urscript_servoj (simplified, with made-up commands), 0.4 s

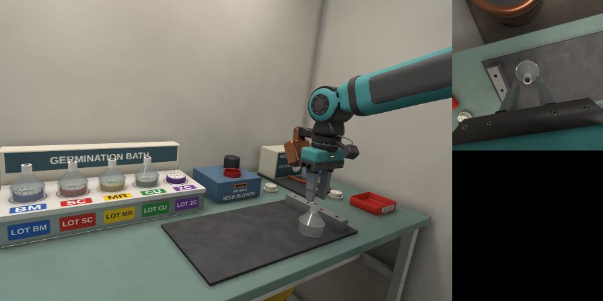R joints 2 -10 119 0 70 1, 540 -14 107, 0 0 -100, 4 100 0, 34. Base. Camera 138 582 354, 78 -59 -22, -58 -81 9
servoj([0.0294, -0.1665, 2.0800, 0.0020, 1.2287, 0.0134])
rq_move(176)
set_base([0.000, 0.000, 0.0000])

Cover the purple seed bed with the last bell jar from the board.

servoj([0.0300, -0.1538, 2.1193, 0.0022, 1.1764, 0.0129])
set_base([0.000, 0.000, -0.0001])
